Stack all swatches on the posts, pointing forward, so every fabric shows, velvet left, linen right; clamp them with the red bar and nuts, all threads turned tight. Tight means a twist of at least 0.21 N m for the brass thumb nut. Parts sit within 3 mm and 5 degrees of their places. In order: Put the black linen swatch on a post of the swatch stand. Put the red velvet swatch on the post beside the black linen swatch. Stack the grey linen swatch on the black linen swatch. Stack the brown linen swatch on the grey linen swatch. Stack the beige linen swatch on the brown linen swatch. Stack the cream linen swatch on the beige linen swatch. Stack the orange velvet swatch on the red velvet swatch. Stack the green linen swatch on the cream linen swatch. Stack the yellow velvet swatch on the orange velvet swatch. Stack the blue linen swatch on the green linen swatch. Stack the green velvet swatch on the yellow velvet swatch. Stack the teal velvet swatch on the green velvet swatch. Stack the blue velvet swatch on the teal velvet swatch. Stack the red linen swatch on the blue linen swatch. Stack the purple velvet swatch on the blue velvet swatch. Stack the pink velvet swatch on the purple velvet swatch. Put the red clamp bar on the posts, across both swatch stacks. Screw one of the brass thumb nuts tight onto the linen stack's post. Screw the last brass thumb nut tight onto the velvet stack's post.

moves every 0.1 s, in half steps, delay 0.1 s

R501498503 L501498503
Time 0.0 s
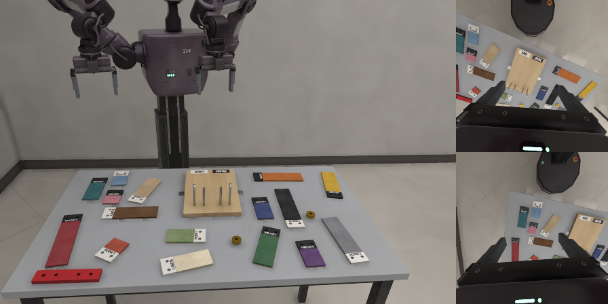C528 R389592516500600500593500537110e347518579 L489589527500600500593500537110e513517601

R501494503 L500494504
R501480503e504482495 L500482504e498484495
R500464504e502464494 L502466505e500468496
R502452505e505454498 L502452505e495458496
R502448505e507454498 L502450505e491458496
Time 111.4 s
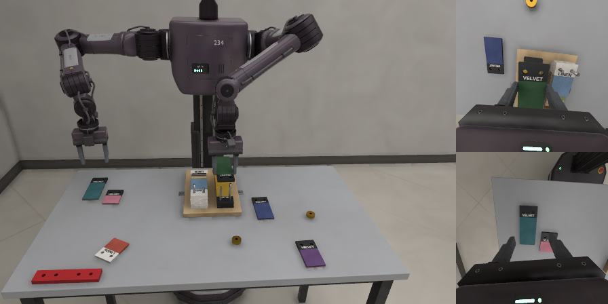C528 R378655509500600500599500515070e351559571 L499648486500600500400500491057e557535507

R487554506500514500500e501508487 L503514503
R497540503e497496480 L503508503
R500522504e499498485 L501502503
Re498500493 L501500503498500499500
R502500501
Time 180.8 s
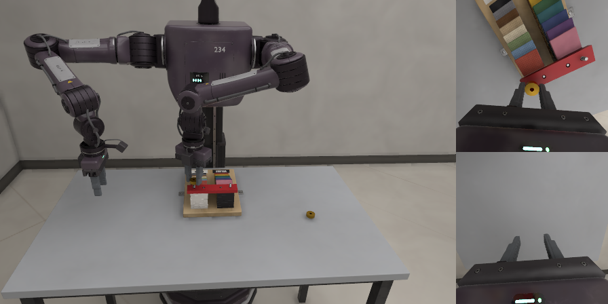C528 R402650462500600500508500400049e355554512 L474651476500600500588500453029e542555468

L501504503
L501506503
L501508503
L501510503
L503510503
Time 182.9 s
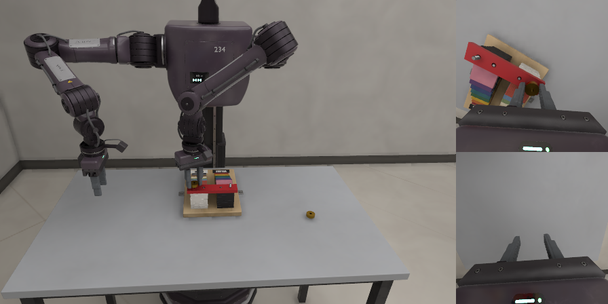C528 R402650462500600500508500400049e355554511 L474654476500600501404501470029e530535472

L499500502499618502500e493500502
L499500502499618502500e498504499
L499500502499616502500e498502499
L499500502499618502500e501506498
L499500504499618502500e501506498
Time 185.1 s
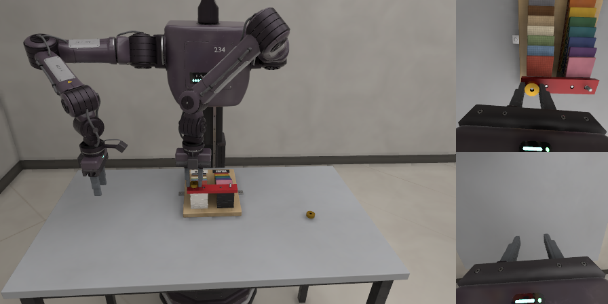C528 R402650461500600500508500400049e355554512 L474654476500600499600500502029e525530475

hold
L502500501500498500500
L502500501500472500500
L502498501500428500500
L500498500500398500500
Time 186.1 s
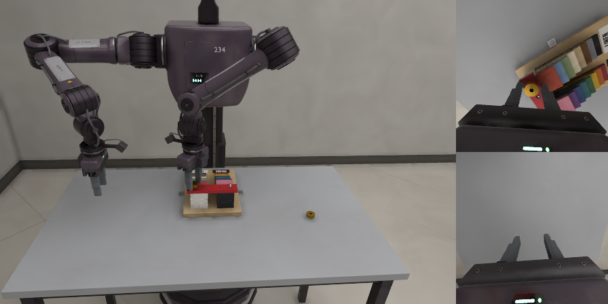C528 R402650462500600500508500400049e355554512 L474655476500600501532499595040e534543470

L501500503498388499500
L502500501499388502500
L502498501499386502500e514530497
L504498501500386500500
L502500501500386500500
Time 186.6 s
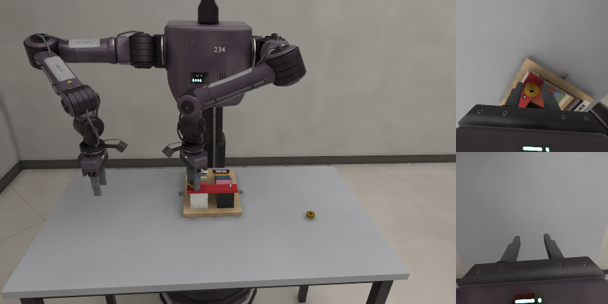C528 R402650462500600500508500400049e355554511 L474654476500600500424500565040e539552468

L501500503500388500500
L504498501500388500500e503520499
L504500501500386500500e498506499
L503500503500386500500e498500499
Re502500494 L501498503500386500500e496500500
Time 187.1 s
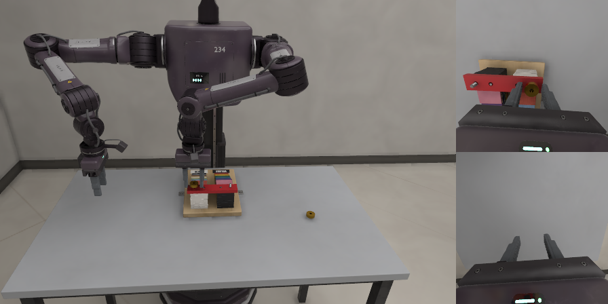C528 R402650462500600500508500400049e355555512 L474655476500600500403500474040e541557468

L501498503500386500500e498498499
L503500503500386500500e494500498
L503500503500388500500e496500499
L501498503500386500500e500504500
L501498503500386500500e498500499
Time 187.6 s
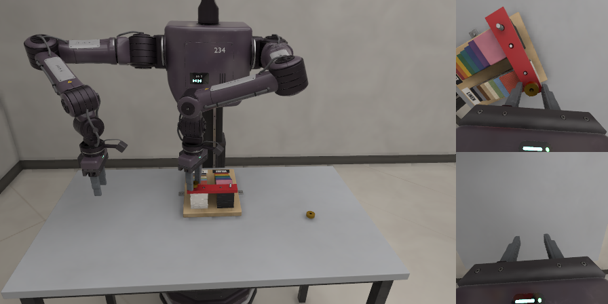C528 R402650462500600500508500400049e355555512 L474655476500600500488500401040e541557468

L503500503500386500500e500500500
L503500503500388500500e498500499
L501498503500386500500e500502500
L501498503500412500500
L502498501500458500500
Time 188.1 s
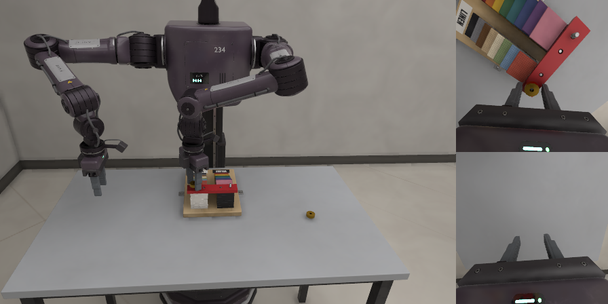C528 R402650462500600500508500400049e355554512 L474655476500600500573500432040e541558468

hold
hold
hold
L501498503500500500460
hold
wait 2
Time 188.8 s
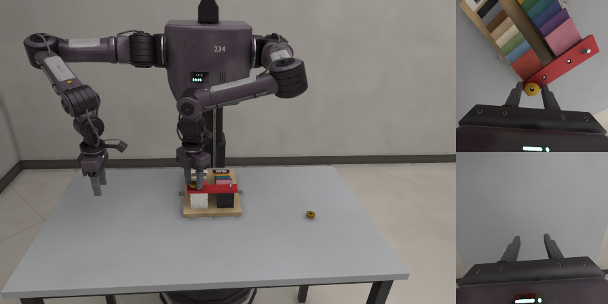C528 R402650462500600500508500400049e355554512 L474655476500600500580500440039e541559468

hold
hold
L501500503500526500500e494486500
L501500503500574500500
L501500503500606500500
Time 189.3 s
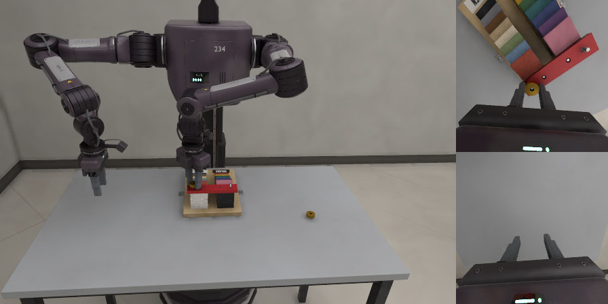C528 R402650462500600500508500400049e355554512 L474655476500600500562500422028e540556468

L501500503500616500500e485462501
L503500503499616502500
L503500503500616500500
L502500501500618500500e479464505
L502500501500616500500
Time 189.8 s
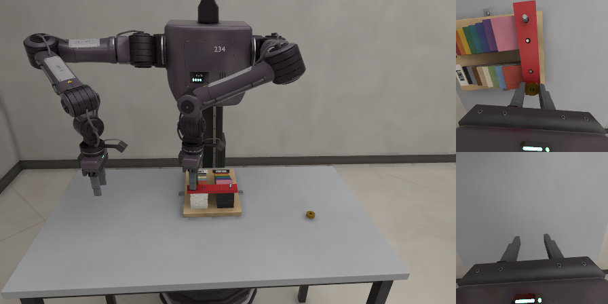C528 R402650462500600500508500400049e355554512 L474655476500600500469500405028e536546469

L502500501500616500500
L502500501500616500500e475460510
L502500501500618500500
L502500501500618500500
L502500501499616502500e484480509
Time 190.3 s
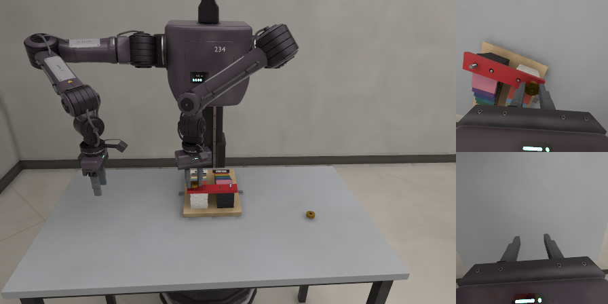C528 R402650462500600500508500400049e355554512 L474655476500600500401500486028e530536472

L502500501499616502500e492492503
L500500500500616500500e496498500
L500500500500616500500e501506498
L500500500499618502500e503506499
L500500500499618502500e500498500
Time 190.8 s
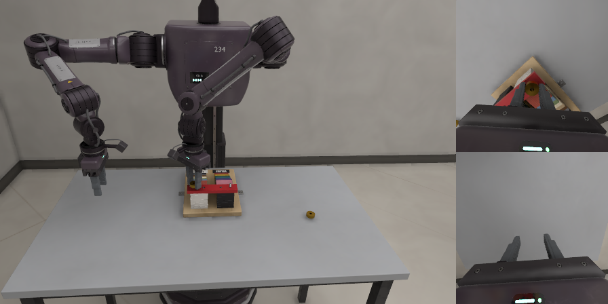C528 R402650462500600500508500400049e355555512 L474655476500600500443500582028e529535472

L499500502500616500500e498502499
L499500502500616500500e503508497
L499500502500618500500e501504498
L499500502502618501500e498502499
L499500502502616501500e501504498
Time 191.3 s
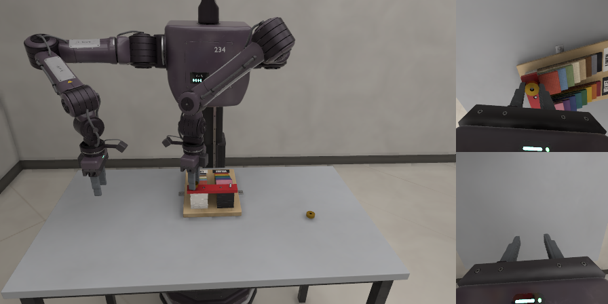C528 R402650461500600500508500400049e355554512 L474655476500600500549500587028e529535472

L499500502500616500500e495494502
L499500502500618500500
L501500503500618500500
L501500503500590500500
L501500503500542500500
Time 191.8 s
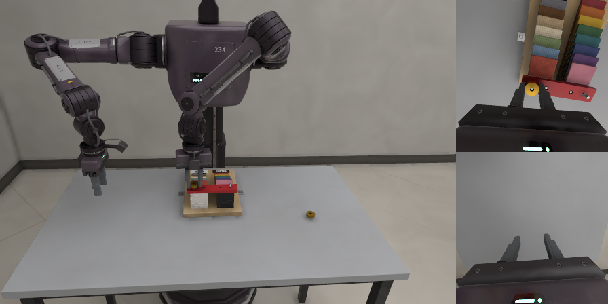C528 R402650462500600500508500400049e355555512 L474655476500600500600500498028e524529475

hold
L501500503500502500500
hold
hold
L501500503500498500513
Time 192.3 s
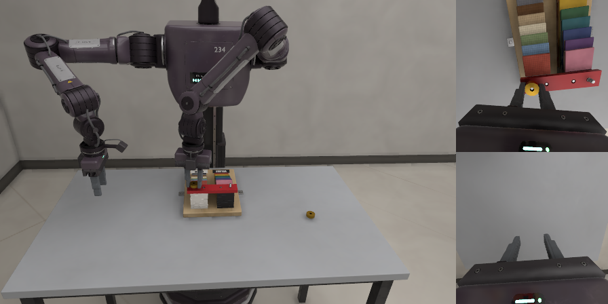C528 R402650462500600500508500400049e355555512 L474655476500600500599500487027e524529475

hold
hold
hold
hold
hold
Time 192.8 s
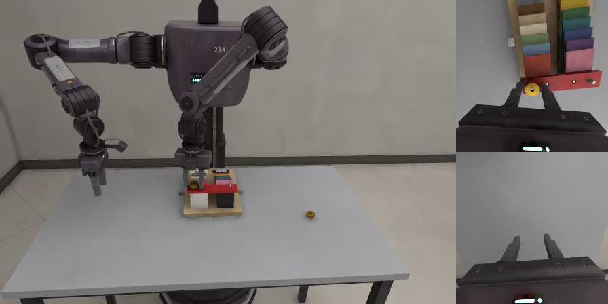C528 R402650462500600500508500400049e355555512 L474655476500600500599500488040e524529475

L503498503500474500500
L503498503500428500500
L502498501500394500500
L502500501500384500500
L502500501500384500500
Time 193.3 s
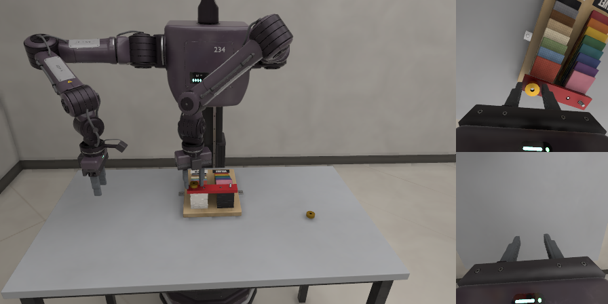C528 R402650462500600500508500400049e355555512 L474655476500600500584500554041e529535472

L501498503500384500500
L501498503498384499500
L503500503498384499500
L503500503500384500500
L501500503500382500500
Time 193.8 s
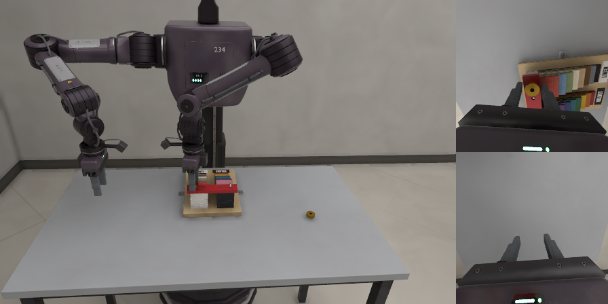C528 R402650462500600500508500400049e355555512 L474655476500600500490500599041e536546469

L502498501500382500500e517534496
L502498501498384499500
L501500503498384499500
L500500504500384500500
L501498503500384500500e511524500
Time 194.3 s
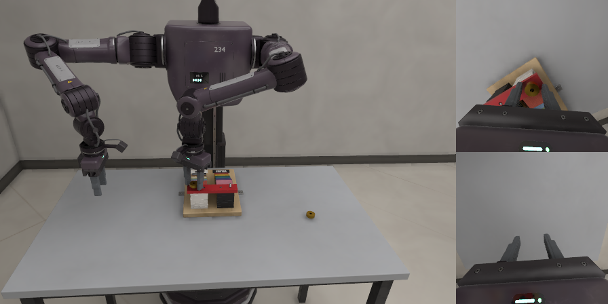C528 R402650462500600500508500400049e355554512 L474655476500600500406500535041e541557468

L504498501498384499500e500506500
L503500503498384499500e500504500
L501500503500384500500e498498499
L501500503500382500500e500502500
L501498503500382500500e498498499
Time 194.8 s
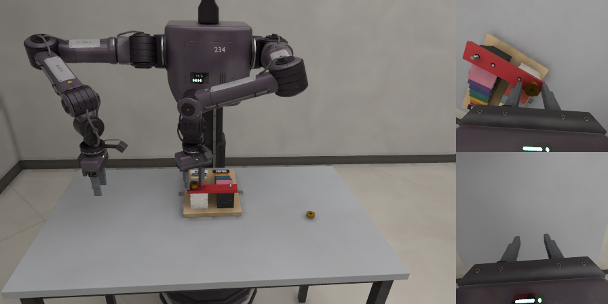C528 R402650462500600500508500400049e355554512 L474655476500600500435500424041e541558468

L501498503500384500500e500502500
L501498503500384500500e500502500
L501498503500382500500e500502500
L503500503500384500500e494500500
L502500501500384500500e498498499
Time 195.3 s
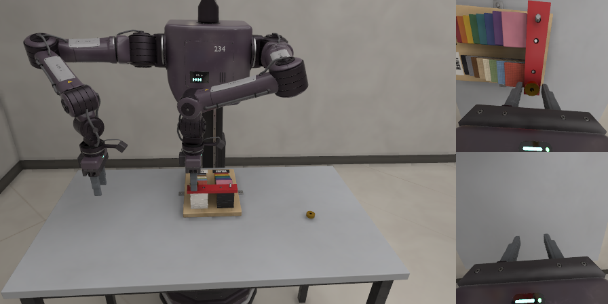C528 R402650462500600501508501400049e355554512 L474655476500600500528500404041e541558468

L502498501500384500500e498494499
L503498503500410500500
L501498503500456500500
hold
hold
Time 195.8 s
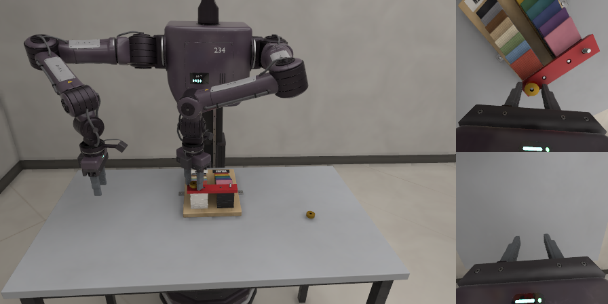C528 R402650462500600500508500400049e355555512 L474655476500600500580500440040e541558468

hold
L501498503500500500460
hold
hold
hold
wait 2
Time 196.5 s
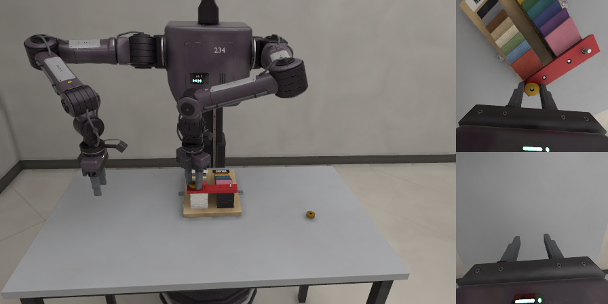C528 R402650462500600500508500400049e355555512 L474655476500600500580500440029e541558468

hold
hold
L501500503500528500500
L501500503500574500500e490476498
L501500503499606502500
L503500503499616502500
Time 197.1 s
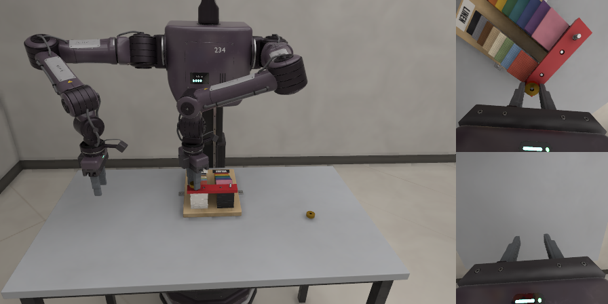C528 R402650462500600500508500400049e355555512 L474655476500600500543500410029e540554468

L503500503500616500500e482464502
L504500501500616500500
L504500501498616499500e479460505
L504500501498618499500
L502500501498618499500e476462508
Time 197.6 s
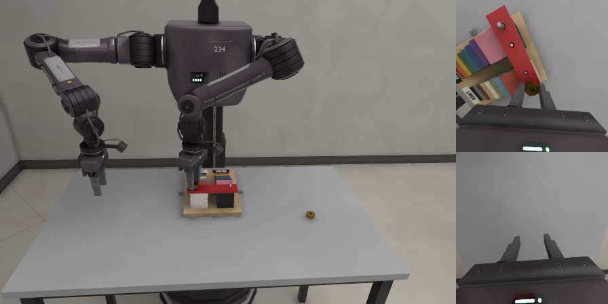C528 R402650462500600500508500400049e355554512 L474655476500600500439500421029e535544469

L502500501500616500500
L502500501500616500500e470460512
L502500501500618500500
L502500501499618502500e485482507
L502500501499616502500e500502500
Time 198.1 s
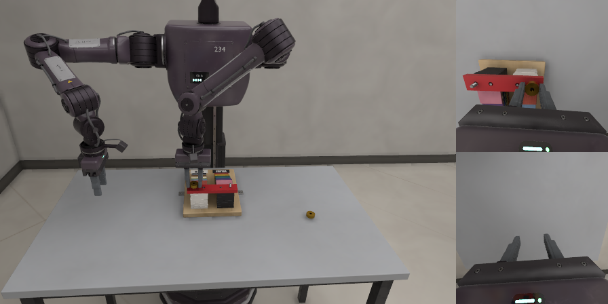C528 R402650462500600500508500400049e355554511 L474655476500600501402500520029e529535472

L500500500499616502500e498506499
L500500500499616502500e498502499
L501500503500616500500e496500500
L503498503498616499500e495496502
L503498503498618499500e498502499
